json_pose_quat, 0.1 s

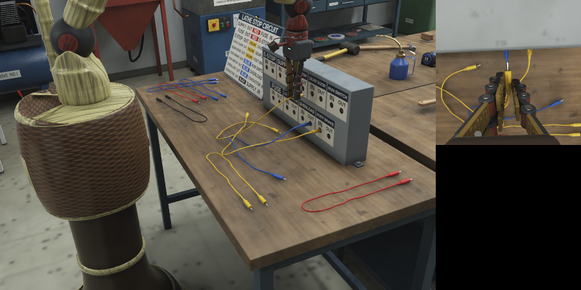R 664 -212 191, -1 0 -100, -2 -100 0, 10. Base. Camera -34 -1325 716, 31 82 -47, 92 -38 -7
{"arm": {"position": [0.664, -0.212, 0.191], "rotation": [0.002, -1.000, 0.008, 0.003], "gripper": 0.010}, "base": [0.000, 0.000, 0.000]}

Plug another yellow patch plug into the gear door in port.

{"arm": {"position": [0.676, -0.212, 0.187], "rotation": [0.000, -1.000, 0.008, -0.002], "gripper": 0.000}}
